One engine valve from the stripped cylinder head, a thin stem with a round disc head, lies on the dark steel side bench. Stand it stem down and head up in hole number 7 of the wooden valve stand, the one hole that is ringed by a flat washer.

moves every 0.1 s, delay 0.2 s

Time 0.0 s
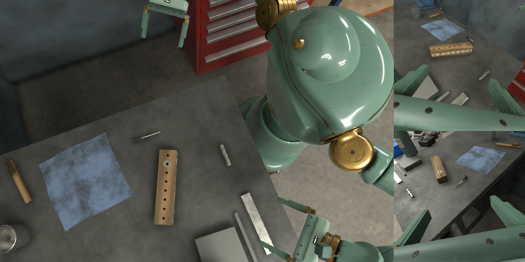C576 R475688363476555420403496526110e538666459 L550686230422550538547507588110e663665223

hold
L497501501501501500500
L491503502503503499500
L479505505506505498500
L467508509510506498460
L459510515512507496460
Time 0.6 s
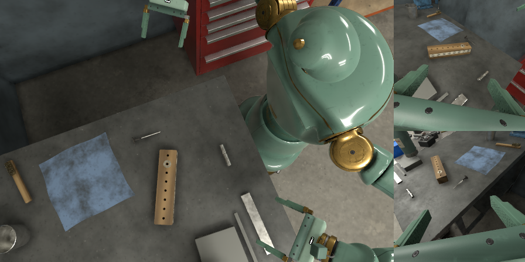C576 R475688364476555420403496526110e538666459 L547687230423549541549504587110e661665220

L455510518512506495461
L453509522511503494500
R501499500 L453509525510499492500
L454509527508496491500e430555483
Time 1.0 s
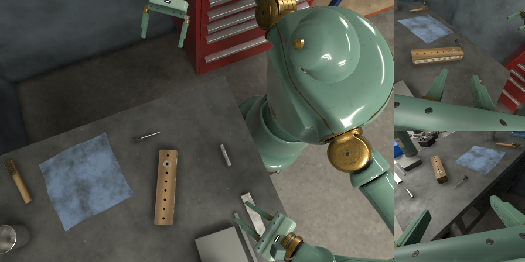C576 R475688363476555420403496526110e538666459 L529692237431546556557486581041e642673205

L455510528506494490500e430542493
L456510531504493489500e433526499
L457511533503491488500
L459512533502489487500
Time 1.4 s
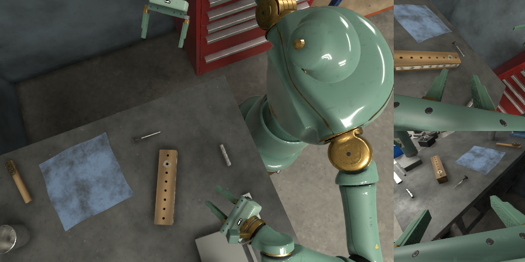C576 R475688363476555420403496526110e538665459 L510696249436550558550469581041e613694197

L460514533501488487500
L461516533499488487500
L462517534498487486500
L464518533497487486500
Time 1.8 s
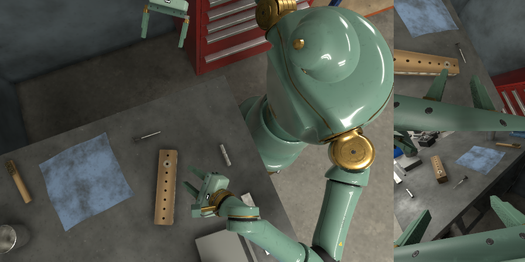C576 R475688363476555420403496526110e538665459 L495702261438559552533460585041e587699201

L465520532496487487500
L466522531495486487500
L466523531494486487500
L467525530493487487500
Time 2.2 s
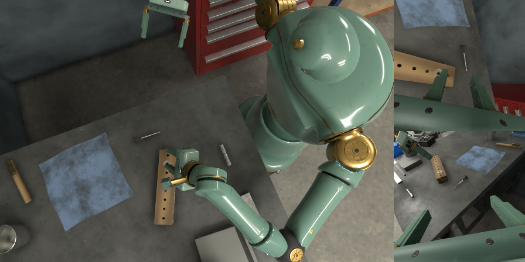C576 R475688363476555420403496526110e538665459 L477711277444574537507460591041e563696212

L468528529492488487500
L469529527491488488500
L471528524490489489500
L477523518492491492500
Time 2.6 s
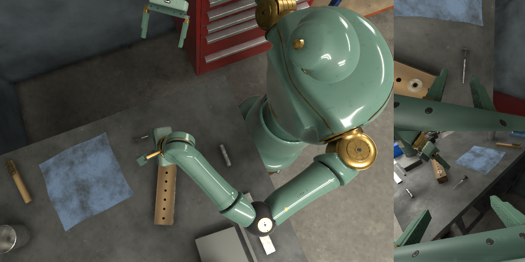C576 R475688363476555420403496526110e538665459 L463723289455587520483470594041e544691231

L484516512494494495500
R501499500 L492508506496497498500
L497502502
hold
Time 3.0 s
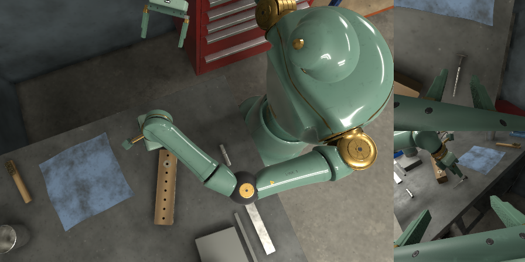C576 R475688363476555420403496526110e538665459 L455731296464593507471482594041e534688251

L500499499500499500500
L500499499
L500499500500500500500
L501499500500500500492
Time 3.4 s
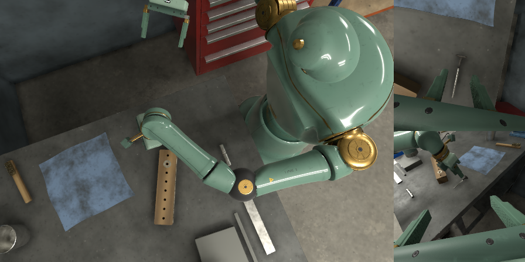C576 R475688364476555420403496526110e538666459 L454732297464593505469483594041e533688253

L499502500499500499500
L497506500497500497500
L493513501495499493500
L490519500492498490500
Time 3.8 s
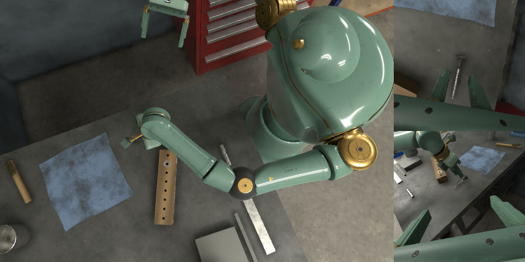C576 R475688363476555420403496526110e538666459 L454733297465594504469485594033e533688254

L492519500492498490500
L495517501494499493500
L498513500497499497500
L500508500
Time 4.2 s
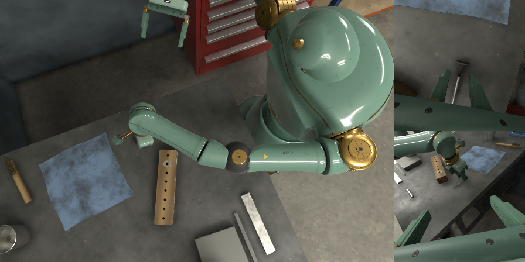C576 R475688364476555420403496526110e538666459 L450739297477597495466497594033e530686272

L500504499
hold
hold
L500499500500500500466
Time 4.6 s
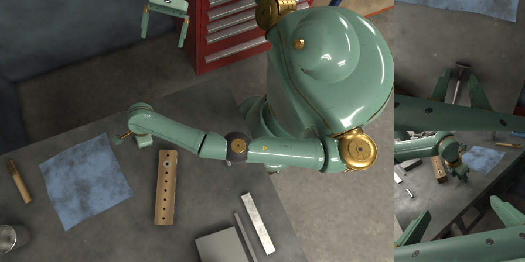C576 R475688363476555420403496526110e538666459 L450744296479598492465500594033e530688279

hold
hold
hold
L501500500
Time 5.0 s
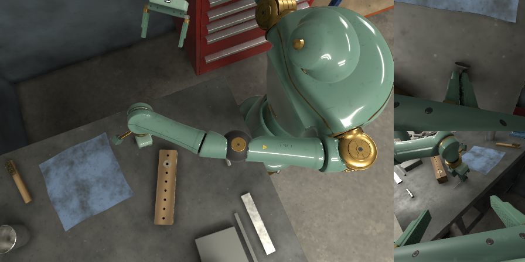C576 R475688364476555420403496526110e538666459 L449744296479598492465500594004e530688280

hold
hold
L500499500
L500495500499500501500
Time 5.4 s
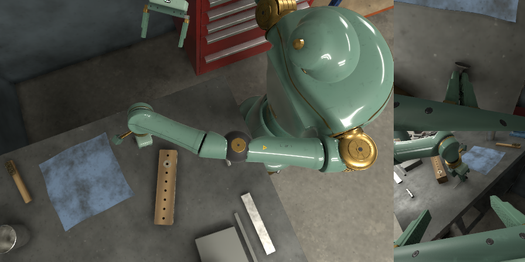C576 R475688364476555420403496526110e538666459 L450744297479598492465500594004e530688280

L499490499498501503500
L498484498497502507500
L496481497496504511500
L496481496494505514500
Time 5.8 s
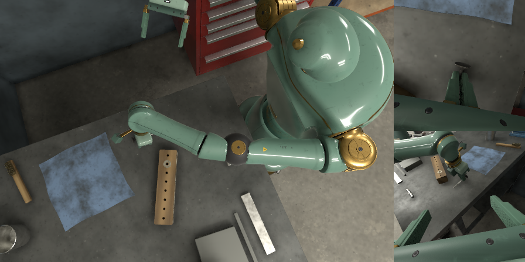C576 R475688364476555420403496526110e538666459 L449741296476597490466501594004e530687278

L496483496494506515500
L496484496494508516500
L496484496495509516500e506494470
L497483495496510516500e507490471
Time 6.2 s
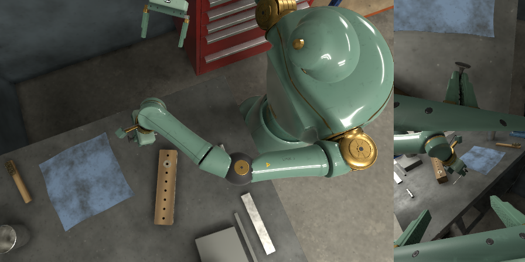C576 R475688364476555420403496526110e538666459 L447734295456589486474503596004e531685264

L499483495497512515500e508489471
L500483495497513514500
L501485495498514513500
L502484495499514512500
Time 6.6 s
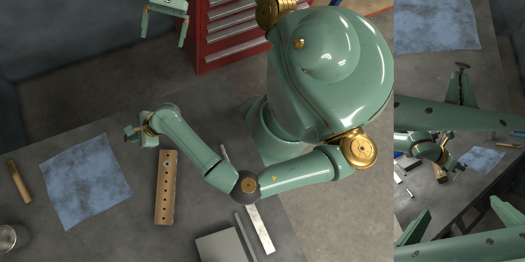C576 R475688364476555420403496526110e538666459 L446727293435576490489504599004e534681251

L504484494501515511500
L506485494502516511500
L507486494503516510500
L508487494504516509500
